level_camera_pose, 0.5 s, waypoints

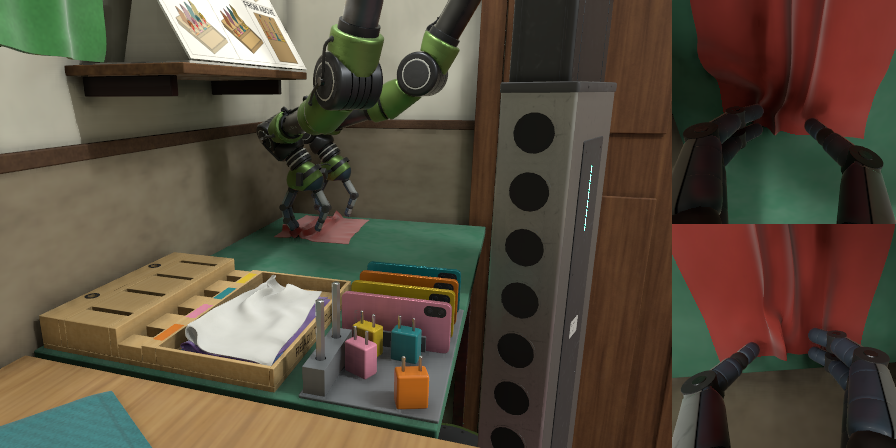R -4 322 1413, 0 100 0, -95 0 32, 53, tips 0 -36 146, 12 35 146, -12 35 147. L -76 316 1236, 0 100 0, 95 0 -32, 46, tips 0 32 146, 12 -31 147, -12 -31 147. Base. Camera 350, 0 25 97, 100 1 0
R499580603500600500405500532053t500500500i500500500m500500500 L481579559500600500595500468046t500500500i500500500m500500500 B500500500

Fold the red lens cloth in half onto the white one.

R498581604500600500405500532065t500494500i500506500m500506500 L482581559500600500595500468062t500510500i500489500m500491500
